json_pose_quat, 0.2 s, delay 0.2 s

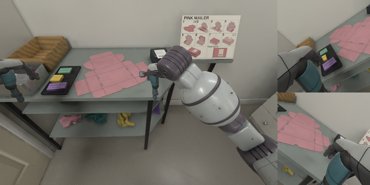R 697 -70 94, 6 2 -100, 99 12 7, 107, tips 22 -6 153, 30 121 155, 6 122 154. L 626 475 158, 7 2 -100, -99 -7 -7, 107, tips 22 6 153, 30 -121 155, 6 -122 154. Base. Head 0 46. Camera 231 0 527, 70 0 -72, 0 -100 0
{"right": {"position": [0.697, -0.070, 0.094], "rotation": [0.017, 0.664, 0.747, 0.030], "gripper": 0.107, "thumb": [0.022, -0.006, 0.153], "index": [0.030, 0.121, 0.155], "middle": [0.006, 0.122, 0.154]}, "left": {"position": [0.626, 0.475, 0.158], "rotation": [0.030, -0.732, 0.680, -0.018], "gripper": 0.107, "thumb": [0.022, 0.006, 0.153], "index": [0.030, -0.121, 0.155], "middle": [0.006, -0.122, 0.154]}, "base": [0.000, 0.000, 0.000], "head": [-0.001, 0.799]}

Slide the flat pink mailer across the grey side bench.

{"right": {"position": [0.789, -0.041, 0.104], "rotation": [0.042, 0.603, 0.792, 0.083], "gripper": 0.095, "thumb": [0.022, 0.002, 0.154], "index": [0.030, 0.115, 0.155], "middle": [0.006, 0.116, 0.154]}, "left": {"position": [0.719, 0.448, 0.153], "rotation": [0.076, -0.758, 0.645, -0.055], "gripper": 0.094, "thumb": [0.022, -0.002, 0.154], "index": [0.030, -0.115, 0.155], "middle": [0.006, -0.115, 0.154]}, "head": [0.001, 0.797]}
